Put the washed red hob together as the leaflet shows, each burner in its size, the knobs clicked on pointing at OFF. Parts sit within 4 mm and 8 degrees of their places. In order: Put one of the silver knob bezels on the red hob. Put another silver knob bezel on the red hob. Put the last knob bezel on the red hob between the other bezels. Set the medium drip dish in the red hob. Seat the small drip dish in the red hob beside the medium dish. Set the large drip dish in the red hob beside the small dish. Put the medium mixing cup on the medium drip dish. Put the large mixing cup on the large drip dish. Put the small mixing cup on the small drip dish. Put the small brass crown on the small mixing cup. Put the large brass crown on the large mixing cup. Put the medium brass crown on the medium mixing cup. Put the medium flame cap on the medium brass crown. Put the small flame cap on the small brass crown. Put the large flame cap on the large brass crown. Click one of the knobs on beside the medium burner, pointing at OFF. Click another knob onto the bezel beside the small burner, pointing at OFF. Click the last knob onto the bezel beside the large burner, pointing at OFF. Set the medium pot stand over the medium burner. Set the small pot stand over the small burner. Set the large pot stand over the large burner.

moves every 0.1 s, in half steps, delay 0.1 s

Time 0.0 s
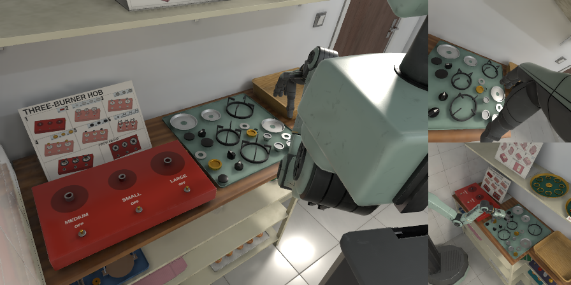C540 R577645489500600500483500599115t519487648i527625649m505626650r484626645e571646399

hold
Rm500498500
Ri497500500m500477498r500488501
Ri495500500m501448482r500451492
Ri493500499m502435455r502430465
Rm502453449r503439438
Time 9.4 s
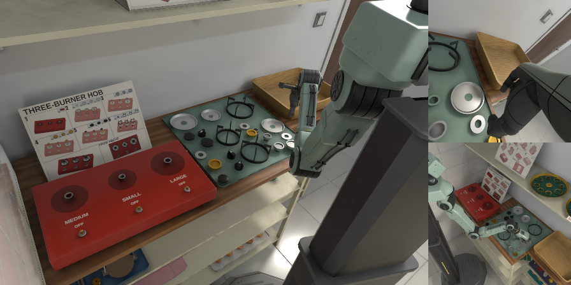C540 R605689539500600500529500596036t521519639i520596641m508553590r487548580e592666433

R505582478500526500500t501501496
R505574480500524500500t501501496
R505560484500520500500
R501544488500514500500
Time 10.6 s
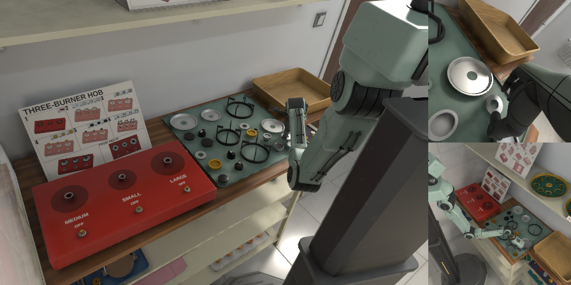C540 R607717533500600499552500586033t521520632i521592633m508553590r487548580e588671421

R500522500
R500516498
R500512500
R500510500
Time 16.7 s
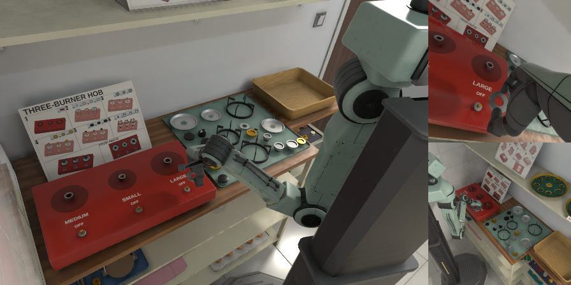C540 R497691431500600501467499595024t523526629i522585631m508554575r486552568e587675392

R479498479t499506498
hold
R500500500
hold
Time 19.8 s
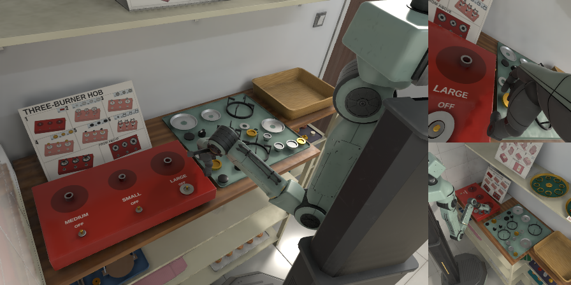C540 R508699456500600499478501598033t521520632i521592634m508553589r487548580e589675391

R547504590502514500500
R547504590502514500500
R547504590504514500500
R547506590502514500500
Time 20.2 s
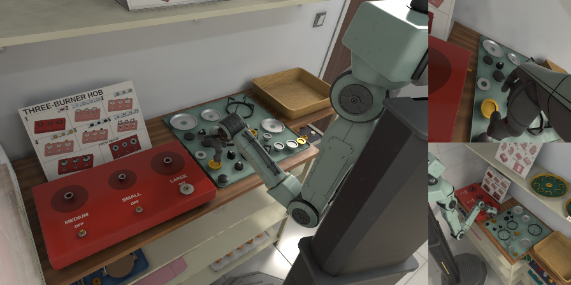C540 R518700476500600499488501599033t521520632i521592634m508552589r487548580e585675393

R547504592502514498500
R547504592502514498500
R549504589502514500500
R547504590502514500500
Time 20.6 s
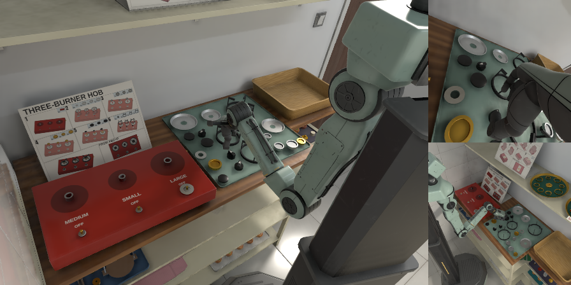C540 R529701496500600499499501600033t521520632i521592634m508552589r487548580e580674401

R547504590502514498500
R547504590504514498500
R547504590504514500500
R547504592502514500500
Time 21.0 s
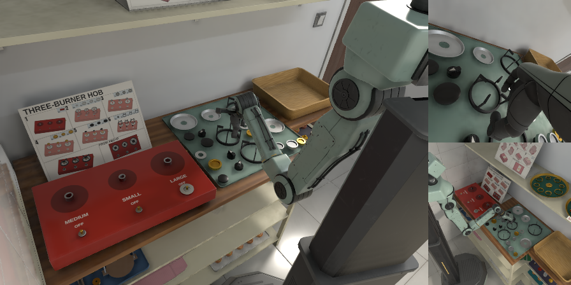C540 R540702516500600499509501600033t521520632i521592634m508552589r487548580e577672412

R545508590502514500500
R545514588502514500500
R540524578502512498500
R534532568502510498500
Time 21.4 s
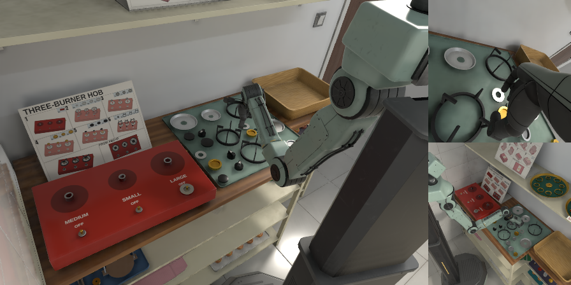C540 R550704535499600499520501598033t521520632i521592634m508552589r487548580e575668426

R527534551502508500500
R518526535502506500500
R507514520
R500504506
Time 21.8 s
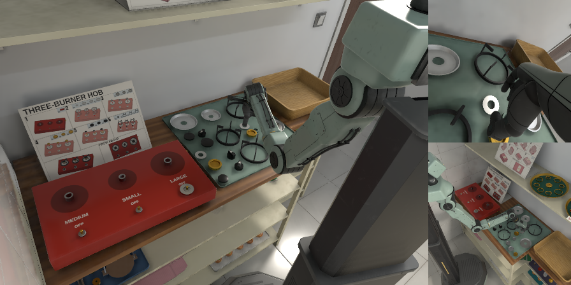C540 R557711547500600499526501597033t521520632i521592634m508552589r487548580e575665435

hold
hold
hold
hold
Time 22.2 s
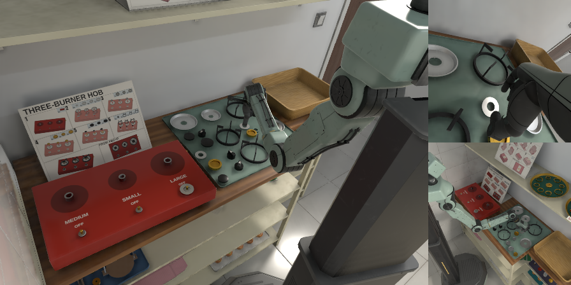C540 R557711548500600500526500596033t521520632i521592634m508552589r487548580e575664435

R500516500
R498530500
R498534500
R500532500
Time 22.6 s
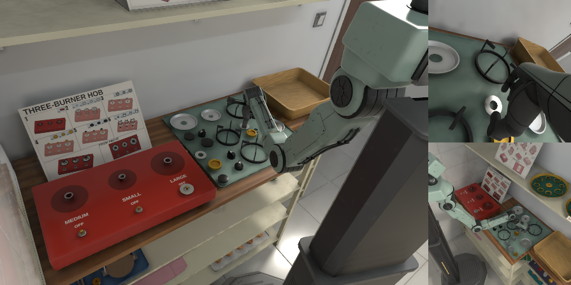C540 R557716548500600500526500597033t521520632i521592634m508552589r487548580e575665435

R500526498
R500520498
R500514500
R500510500
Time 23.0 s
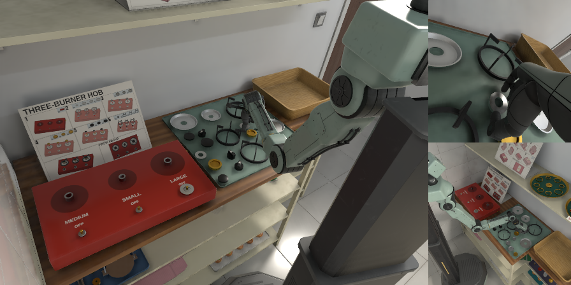C540 R557721548500600500526500597033t521520632i521592634m508552589r487548580e575665435

hold
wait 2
Rt501504497i501497497
Rt501505497i501495497
Rt501505497
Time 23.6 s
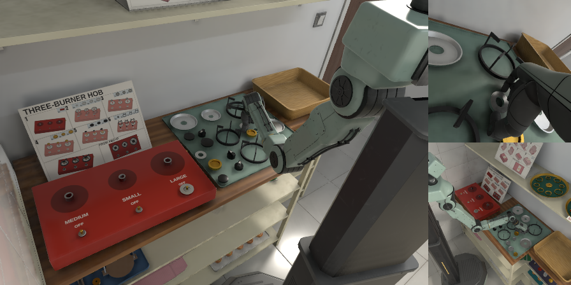C540 R557722548500600500526500597031t521521631i521591633m508552589r487548580e575665435

Ri500496499
Rt499498502i500499500
Rt499500501i500497499m500500499r500500499
Rt500503501i501495499m500500496r500500496
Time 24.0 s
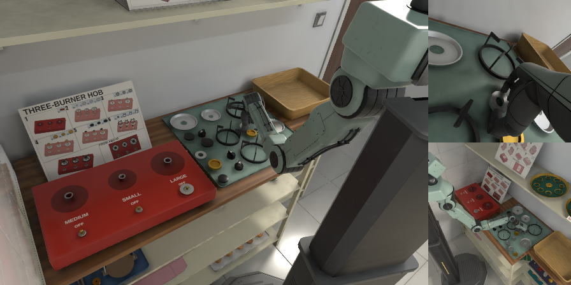C540 R557722548500600500526500597026t522524629i522587631m508552589r487548580e575665435

Rt500502500i500497499
Rt501505497i500495499m500500496r500500496
Rt501505497m500500496r500500497
Rr500501497
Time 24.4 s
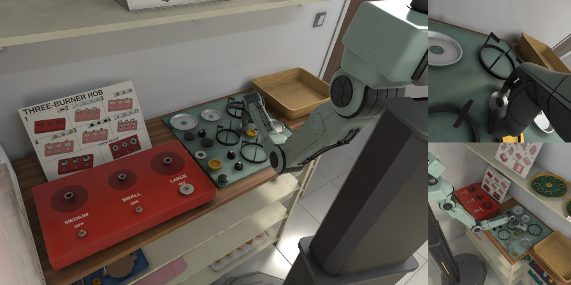C540 R557722548500600500526500597026t521524630i522585630m508552585r487548576e575665435

Rt501505498i501494499m500500496r500501497
Rt501506498m500500497r500501497
R500492498i501493498m500500497r500501497
R496472494t500507498m500501497r500501497
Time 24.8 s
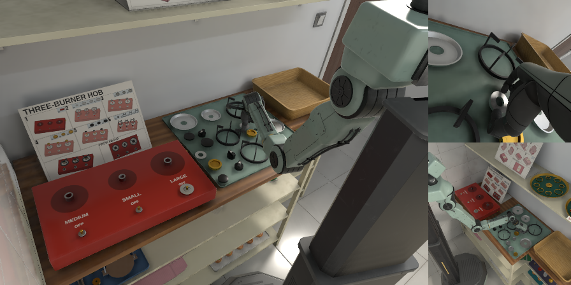C540 R557722548500600500526500597026t522524630i522586630m508553580r487550572e575665435

R487452487500498500500
R476440471500494500500t500505498m500501497r500501498
R464436456500492500500
R451438443500490500500t500506498i501493498
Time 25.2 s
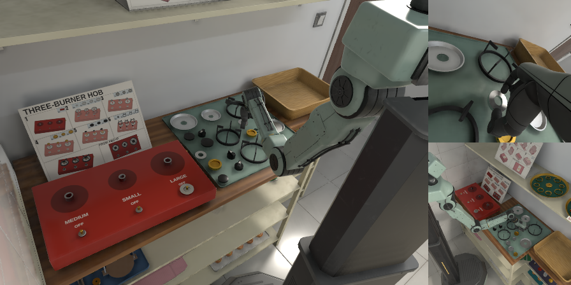C540 R554713545500600500524500597025t522525629i522585630m508554577r487551569e575666432

R442454431498488500500
R438474425498488500500
R434488422498488500500
R432492420498486500500
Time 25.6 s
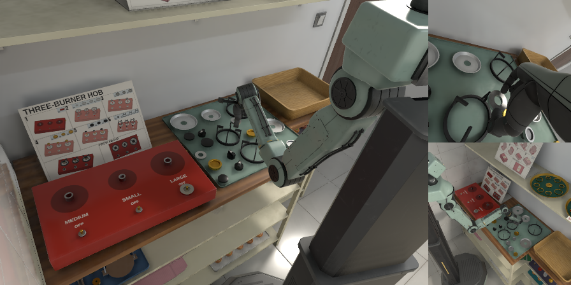C540 R542702530500600501516499599024t522526629i522585631m508554576r487551568e573669423

R432494420498486500500
R431496418498486500500
R433494420498486500500
R433494420498486502500
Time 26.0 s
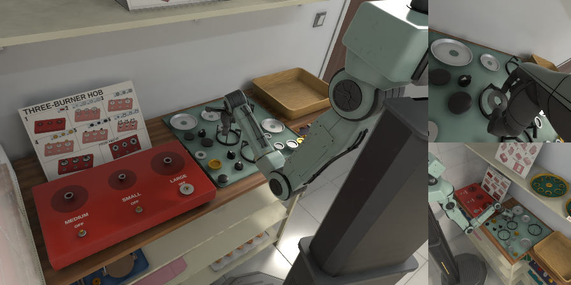C540 R527701512501600501506499600024t522526629i522585631m508554576r487551568e573672413

R432496420498486502500
R432496420498486500500
R432494420498486500500
R432494420498486500500
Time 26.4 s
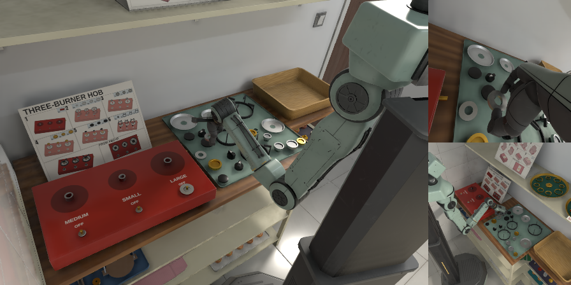C540 R512699494500600501495499600024t522526629i522585631m508554576r487551568e573673406

R433494420498486500500
R432494420498486502500
R432494420498486502500
R431494418498486500500
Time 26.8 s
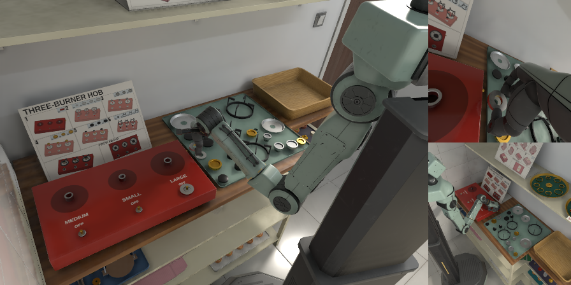C540 R497698476500600501485499599024t522526629i522585631m508554576r487551568e572673402

R432494420498486500500
R432494420498486500500
R433494420498486502500
R433494420498486502500
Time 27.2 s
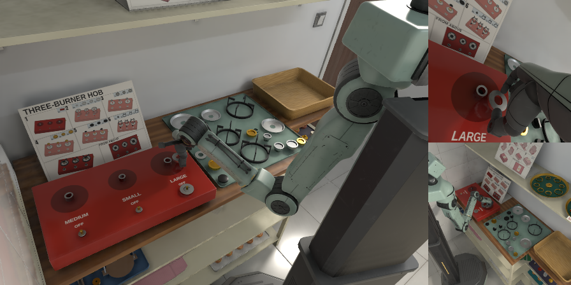C540 R482697458501600501475500597024t522526629i522585631m508554576r487551568e567673400

R433494420498486500500
R433494420498486500500
R432494420498486500500
R432494422498486502500t499505499i501492497
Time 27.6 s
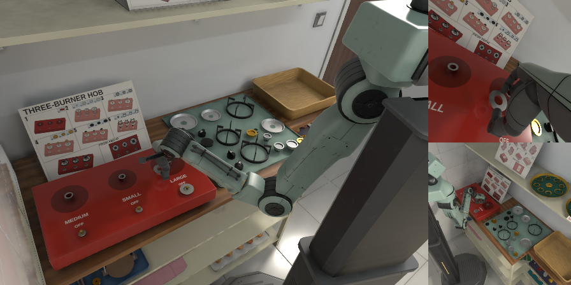C540 R467695439501600500464500593024t522526629i522585631m508554576r487551568e560671397

R434492422500486502500
R435492419500486500500
R433492420498486500500
R433494420498486502500
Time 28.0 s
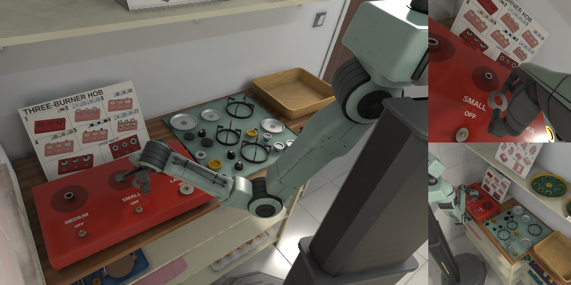C540 R452694421501600501455499589024t521525630i522585631m508554576r487551568e550668393

R434494422498488502500
R436494421498488500500
R433492420498486500500
R433492420500486502500
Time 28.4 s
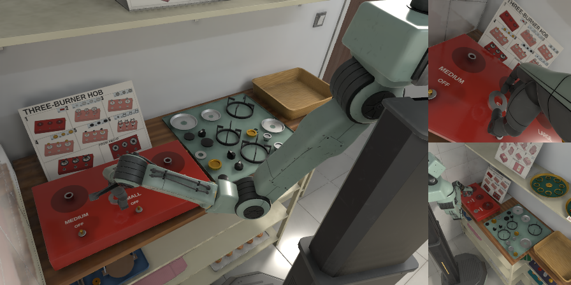C540 R437693403501600500446500584024t521525630i522585631m508554576r487551568e538662388

R438492423500486502500
R442494431498488502500
R451494443498490502500
R461494454498492502500
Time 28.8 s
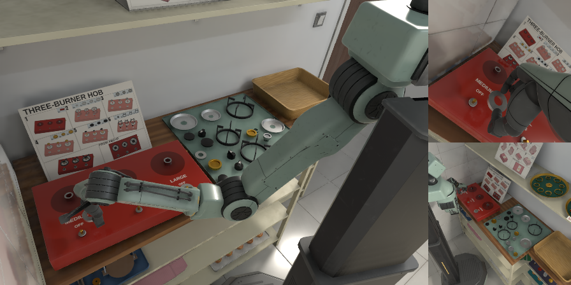C540 R423691386501600501438500579024t521525630i522585630m508554576r487551568e527655381

R476496471498494502500
hold
R500500500500500500500
R502500502
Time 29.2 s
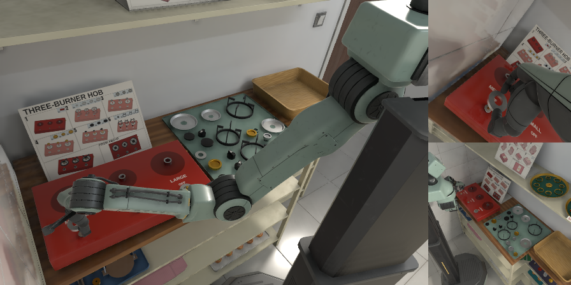C540 R417691379500600500435500576024t521525630i522585630m508554576r487551568e523651378

hold
R502512500
R502534502
R502548504
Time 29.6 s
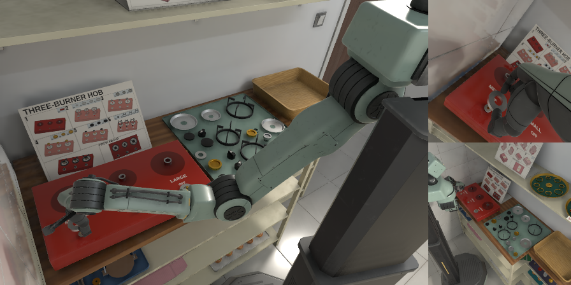C540 R417692379500600500435500576024t521525630i522585630m508554576r487551568e523651378

R504552504
R502542502
R502528500
R500516500
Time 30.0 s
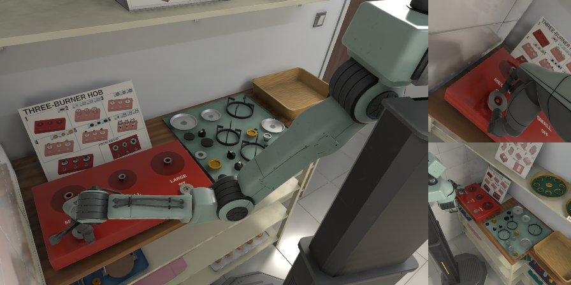C540 R418702380500600500435500576024t521525630i522585630m508554576r487551568e525653378

R500510500
R500506500
hold
R502502500
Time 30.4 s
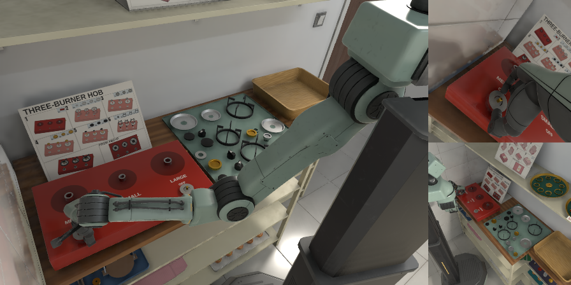C540 R418705380500600500435500576025t521525630i523584630m508554576r487551568e525653379

hold
hold
Rt500503499i501496499
R500500500t500499500i500499500
Ri500501500
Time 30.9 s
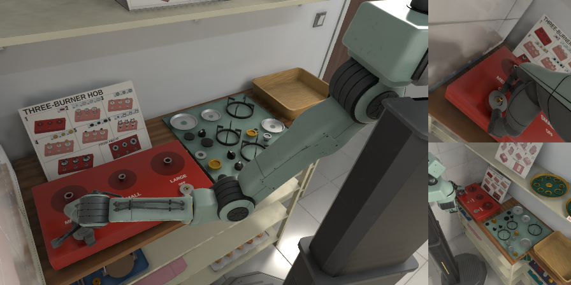C540 R418705380500600500435500576025t521525630i523584630m508554576r487551568e525653379

R500500500t500499500
Rt500499500i500502500
R502496502t500498500i500502500
R506482508t499495503i499506502m500500501r500499501
R513470517i499506503m500499506r500498506
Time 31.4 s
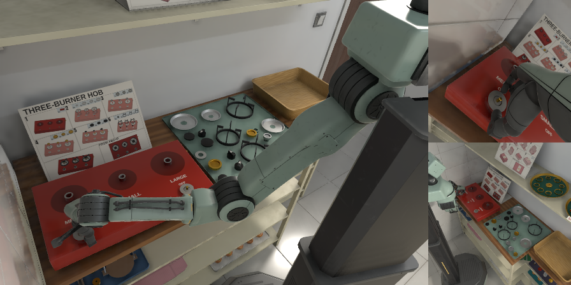C540 R418704380500600500435500576028t521523630i523586630m508554576r487551568e525653379

R528474539500504500500t500498502m500500507
R545486560500506500500m500500507r500499507
R558492573500506500500m500500507r500499506
R563492581500508500500t500501499m500499506r500499505
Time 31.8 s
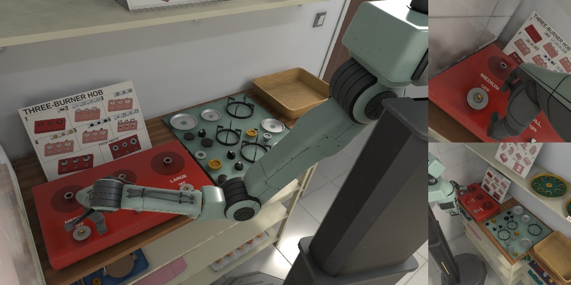C540 R426699390500600500437500578034t521520633i522592633m508553584r487549575e531658382

R565494583500508498500
R565496583500508498500m500500502r500500502
R563496583502508498500m500500501
R563496583502508500500
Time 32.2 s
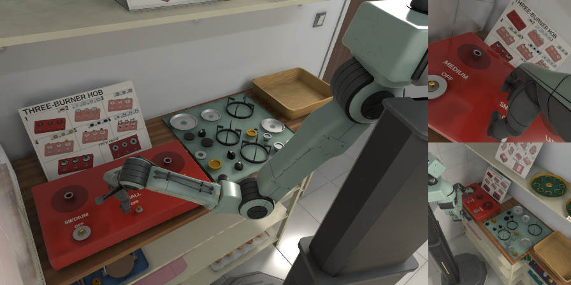C540 R440698409500600499442500581032t521521632i522592633m508553589r487548579e543665390

R565498583500508500500
R565500583500508498500
R563500583502508498500
R563500583502508500500
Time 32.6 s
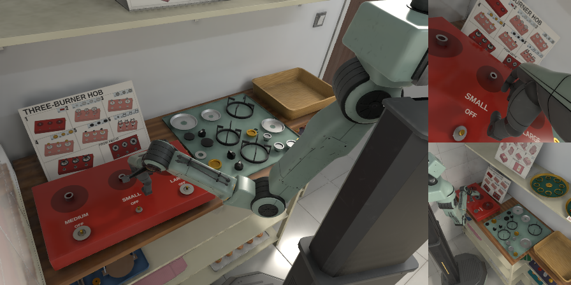C540 R455698427500600499447501585032t521521632i522592633m508552589r487548580e554669395

R563500581502508500500
R565500581502508498500
R565500583500508498500
R563500583500506500500
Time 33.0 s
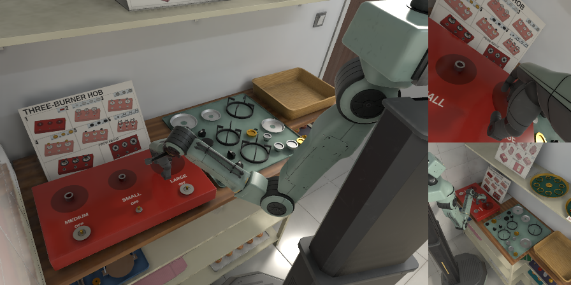C540 R469698446500600500452500588032t521521632i522592633m508552589r487548580e563672399

R563504583502506500500
R563510581502508500500
R563514581502508500500
R565518581502508500500
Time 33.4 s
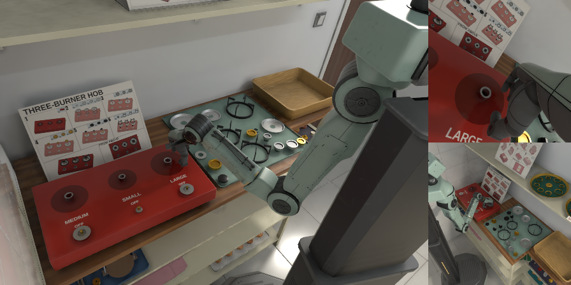C540 R483699464500600499456500590032t521521632i522592633m508552589r487548580e570673401

R562522579502508500500
R558528577502508498500
R554536569502508498500
R545540560500506500500
